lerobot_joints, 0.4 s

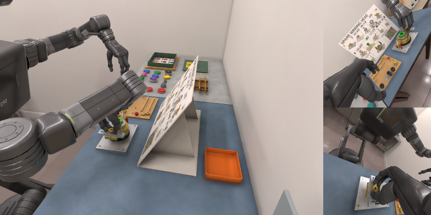R joints 97 30 -82 82 126 -92 -94, 464 -75 82, 6 12 -99, -84 54 2, 20, tips 15 29 125, 24 64 125, 6 63 125, -10 41 65, -22 40 59. L joints 92 76 -60 121 94 -75 11, 434 274 162, 0 0 -100, -81 58 0, 61, tips 15 -9 124, 24 -85 126, 6 -85 125, -10 -40 66, -21 -40 59. Torso joints 192. Base. Camera 619 -703 533, 2 87 -50, 100 -1 3
{"right_j1.pos": 97.4, "right_j2.pos": 29.9, "right_j3.pos": -82.3, "right_j4.pos": 82.3, "right_j5.pos": 126.4, "right_j6.pos": -92.1, "right_j7.pos": -94.4, "right_grip.pos": 21, "right_thumb_x.pos": 15.4, "right_thumb_y.pos": 28.8, "right_thumb_z.pos": 124.6, "right_index_x.pos": 23.7, "right_index_y.pos": 63.6, "right_index_z.pos": 125.2, "right_middle_x.pos": 6.3, "right_middle_y.pos": 63.4, "right_middle_z.pos": 125.3, "right_ring_x.pos": -9.8, "right_ring_y.pos": 40.8, "right_ring_z.pos": 65.0, "right_little_x.pos": -21.5, "right_little_y.pos": 39.9, "right_little_z.pos": 58.9, "left_j1.pos": 92.2, "left_j2.pos": 75.9, "left_j3.pos": -59.5, "left_j4.pos": 121.0, "left_j5.pos": 94.4, "left_j6.pos": -75.1, "left_j7.pos": 10.8, "left_grip.pos": 63, "left_thumb_x.pos": 15.4, "left_thumb_y.pos": -9.0, "left_thumb_z.pos": 124.4, "left_index_x.pos": 24.3, "left_index_y.pos": -85.1, "left_index_z.pos": 125.6, "left_middle_x.pos": 6.2, "left_middle_y.pos": -84.8, "left_middle_z.pos": 125.3, "left_ring_x.pos": -9.7, "left_ring_y.pos": -39.9, "left_ring_z.pos": 66.2, "left_little_x.pos": -20.9, "left_little_y.pos": -39.5, "left_little_z.pos": 59.2, "t1.pos": 191.7, "forward.pos": 0.0, "left.pos": 0.0, "turn_left.pos": 0.0}

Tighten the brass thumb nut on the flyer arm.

{"right_j1.pos": 97.7, "right_j2.pos": 30.0, "right_j3.pos": -82.2, "right_j4.pos": 82.9, "right_j5.pos": 125.9, "right_j6.pos": -92.4, "right_j7.pos": -94.9, "right_grip.pos": 18, "right_thumb_x.pos": 13.5, "right_thumb_y.pos": 31.8, "right_thumb_z.pos": 124.6, "right_index_x.pos": 24.1, "right_index_y.pos": 63.2, "right_index_z.pos": 125.5, "right_middle_x.pos": 6.3, "right_middle_y.pos": 63.2, "right_middle_z.pos": 125.7, "right_ring_x.pos": -9.9, "right_ring_y.pos": 39.8, "right_ring_z.pos": 65.8, "right_little_x.pos": -21.5, "right_little_y.pos": 39.0, "right_little_z.pos": 59.4, "left_j1.pos": 92.2, "left_j2.pos": 76.0, "left_j3.pos": -59.5, "left_j4.pos": 121.0, "left_j5.pos": 94.4, "left_j6.pos": -75.1, "left_j7.pos": 10.8, "left_grip.pos": 63, "left_thumb_x.pos": 15.4, "left_thumb_y.pos": -9.3, "left_thumb_z.pos": 124.4, "left_index_x.pos": 24.3, "left_index_y.pos": -85.4, "left_index_z.pos": 125.5, "left_middle_x.pos": 6.3, "left_middle_y.pos": -84.8, "left_middle_z.pos": 125.3, "left_ring_x.pos": -9.7, "left_ring_y.pos": -40.1, "left_ring_z.pos": 65.6, "left_little_x.pos": -21.6, "left_little_y.pos": -39.5, "left_little_z.pos": 58.6, "t1.pos": 191.7, "forward.pos": 0.0, "left.pos": 0.0, "turn_left.pos": 0.0}
